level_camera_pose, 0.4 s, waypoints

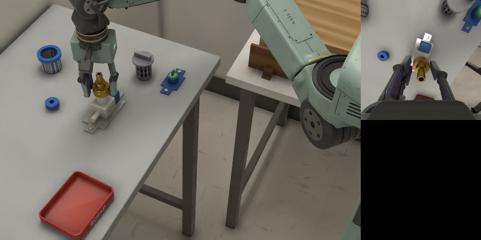R -179 883 890, 0 100 0, 99 0 -12, 44. Camera 1820, 0 75 67, 100 0 0
R455721473500600500599500488044

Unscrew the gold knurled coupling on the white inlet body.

R455721473500600500550500413044
